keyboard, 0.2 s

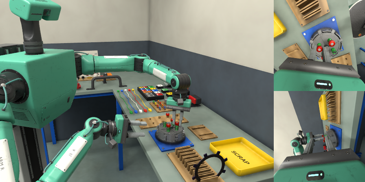R 24 438 775, 95 16 26, -16 99 -5, 40. L 198 478 915, -1 100 0, -94 -1 33, 21. Base. Camera 585, 0 33 95, 100 0 0

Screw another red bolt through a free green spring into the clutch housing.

L> e24 x6
